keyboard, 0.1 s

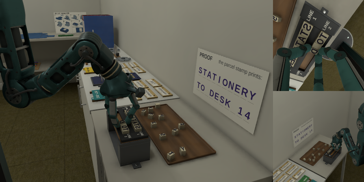R -56 339 558, 0 100 -3, -95 -1 -30, 14, tips 0 -28 152, 7 4 153, -8 5 152. Base. Camera 1173, 0 39 92, 100 0 0

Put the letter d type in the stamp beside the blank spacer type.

> z9 middle -1 1 0
